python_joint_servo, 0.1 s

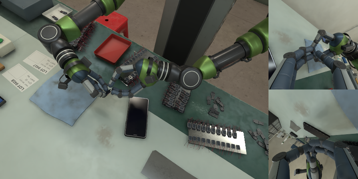R joints 11 -8 86 84 -81 114, 405 -69 94, -14 77 -62, -64 -55 -54, 0, tips 0 -11 130, 12 -1 127, -12 11 132. L joints -33 -26 94 130 -42 4, 379 -49 121, 74 -55 -39, -21 -74 64, 5, tips 0 14 146, 12 -10 147, -12 -6 145. Torso joints 688. Camera 637 151 621, -49 -25 -84, -56 82 9
right.servo_j([0.186, -0.132, 1.496, 1.466, -1.422, 1.986])
right.gripper.move(0.000)
right.move_thumb(0.000, -0.011, 0.130)
right.move_index(0.012, -0.001, 0.127)
right.move_middle(-0.012, 0.011, 0.132)
left.servo_j([-0.580, -0.447, 1.633, 2.276, -0.726, 0.064])
left.gripper.move(0.005)
left.move_thumb(0.000, 0.014, 0.146)
left.move_index(0.012, -0.010, 0.147)
left.move_middle(-0.012, -0.006, 0.145)
torso.move(0.688)

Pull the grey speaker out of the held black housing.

right.move_thumb(0.000, -0.002, 0.124)
right.move_index(0.012, -0.001, 0.126)
right.move_middle(-0.012, -0.005, 0.122)
left.servo_j([-0.603, -0.444, 1.629, 2.315, -0.698, 0.011])
left.move_index(0.012, -0.009, 0.147)
